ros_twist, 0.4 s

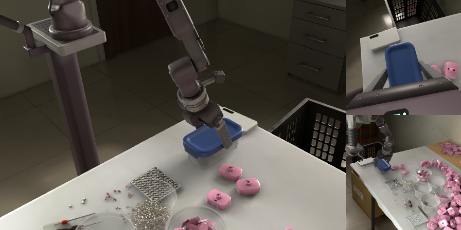R 564 148 65, 0 40 -92, 100 0 0, 97. Camera 1175 -455 710, -66 51 -56, 64 77 -6

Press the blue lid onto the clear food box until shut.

twist: {linear: {x: 0.000, y: -0.005, z: 0.030}, angular: {x: 0.00, y: 0.00, z: 0.00}}
gripper: {position: 0.110}
